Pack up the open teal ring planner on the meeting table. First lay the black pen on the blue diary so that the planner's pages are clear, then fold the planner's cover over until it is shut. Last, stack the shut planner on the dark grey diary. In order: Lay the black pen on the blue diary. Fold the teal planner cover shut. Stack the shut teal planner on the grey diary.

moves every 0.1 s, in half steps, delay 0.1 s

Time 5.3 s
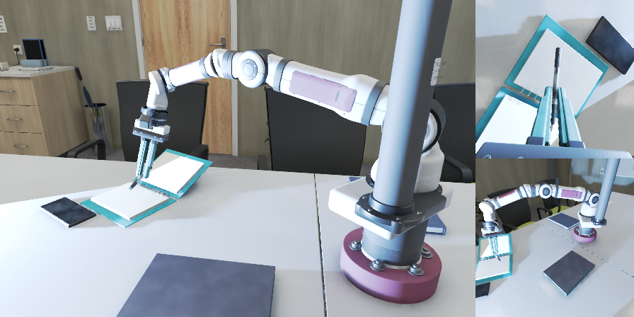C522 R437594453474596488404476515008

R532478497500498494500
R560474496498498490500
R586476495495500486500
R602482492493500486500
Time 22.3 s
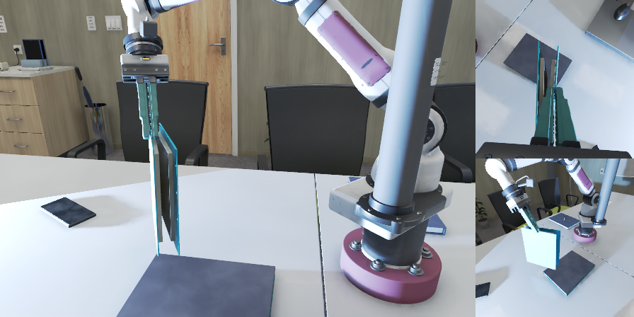C522 R464547387515587452406496465002

R526498439500462500500
R524498439500462500500
R524498439498462500500
R524500439498462500500
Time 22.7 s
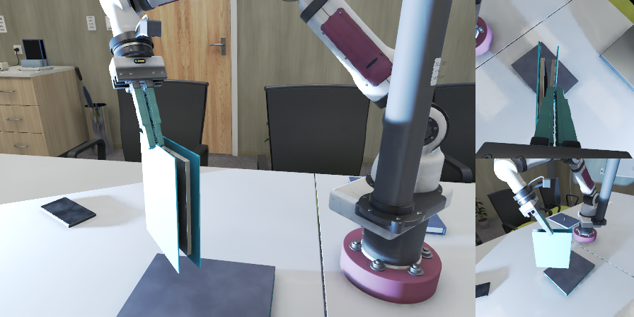C522 R469547374528587458420496440002

R524500439498462502500
R524500441498464500500
R524500441498464500500
R524502439498464500500
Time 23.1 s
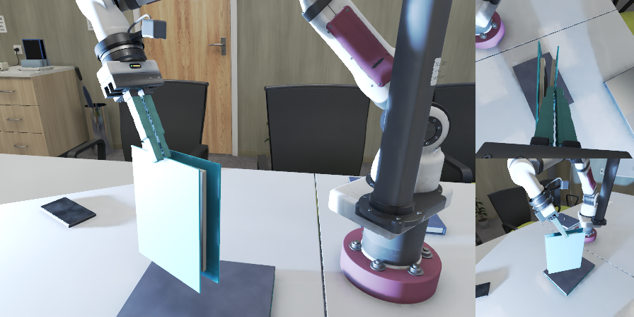C522 R475548361538587467441495420002

R524504439496462500500
R524506441496462500500
R522508443498466500500
R520514453498470500500
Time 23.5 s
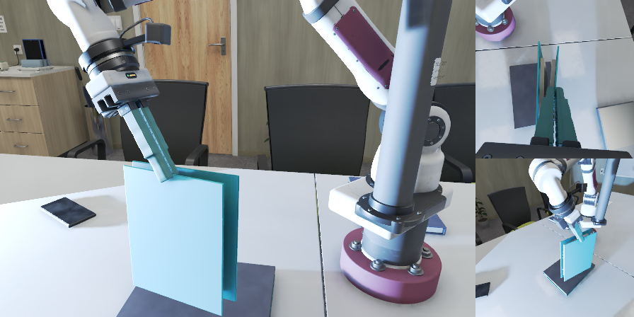C522 R480549348545586478466494406002

R515522485488480502500
R511528524478490503500
R510528552472496505500
R510526566468500505500
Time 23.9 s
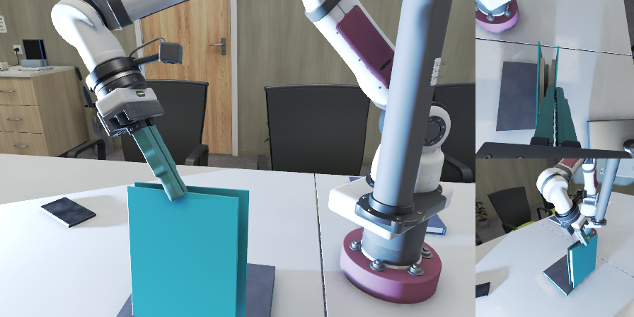C522 R483555350545584469476478405002

R513524574466500505500
R513524578466498505500
R513528576466498505500
R513534572466498505500
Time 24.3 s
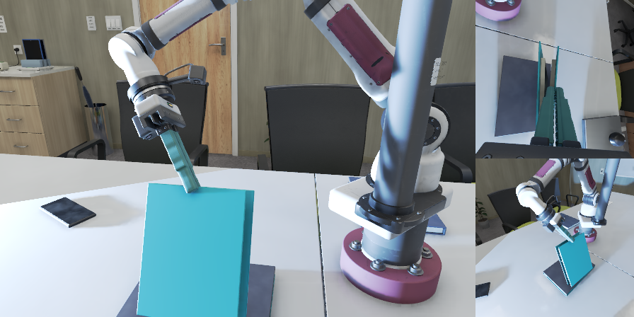C522 R485561366541573446478451416002

R512542566468500505500
R512550558468500505500
R510558546468498503500
R507564536468498503500
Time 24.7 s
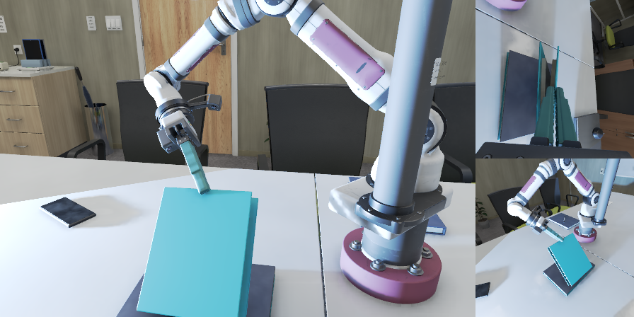C522 R488571379538557427481427434003

R507570528468498503500
R505572522468498505500
R503572516470498505500
R502570512474498503500
